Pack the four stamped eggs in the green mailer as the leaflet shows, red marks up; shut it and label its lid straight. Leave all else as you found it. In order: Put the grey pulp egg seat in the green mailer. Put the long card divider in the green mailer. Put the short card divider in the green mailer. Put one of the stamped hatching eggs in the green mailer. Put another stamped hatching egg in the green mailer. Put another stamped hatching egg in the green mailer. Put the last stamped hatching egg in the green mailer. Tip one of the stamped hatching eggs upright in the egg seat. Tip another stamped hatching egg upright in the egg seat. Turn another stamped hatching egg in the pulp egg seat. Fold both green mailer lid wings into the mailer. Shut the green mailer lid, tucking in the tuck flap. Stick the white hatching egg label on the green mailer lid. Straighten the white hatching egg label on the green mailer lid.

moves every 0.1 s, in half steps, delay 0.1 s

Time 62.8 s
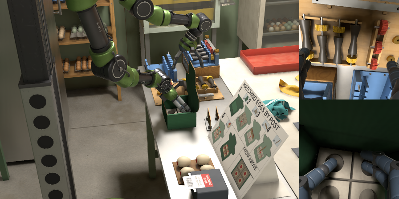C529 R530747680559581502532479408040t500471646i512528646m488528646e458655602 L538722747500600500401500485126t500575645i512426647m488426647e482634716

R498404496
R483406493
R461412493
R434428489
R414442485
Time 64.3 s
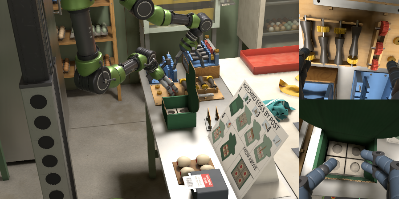C529 R517720676559581502532479408040t500471646i512528646m488528646e447659585 L540722746500600500401500485126t500575645i512426647m488426647e485634715

B518484496
hold
hold
hold
hold
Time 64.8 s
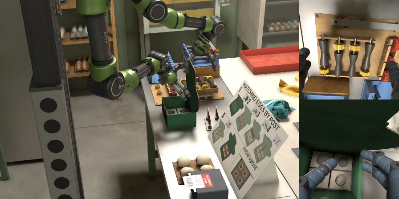C529 R528721668558581502531480407040t500471646i512528646m488528646e454659578 L553723737499600501401499486126t500575645i512426647m488426647e494635708

hold
hold
hold
hold
hold
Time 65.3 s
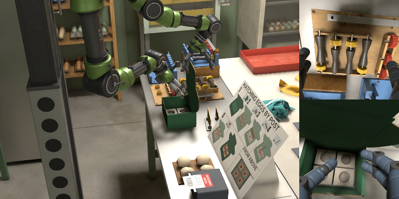C529 R526721669559581501531479407040t500471646i512528646m488528646e454659579 L550722738500600500401500486126t500575645i512426647m488426647e494634709

hold
hold
hold
R480500465 L506502472497526499500t500497500i500504500m500504500
R459502433 L514506444493552499500t500488500i500512500m500512500
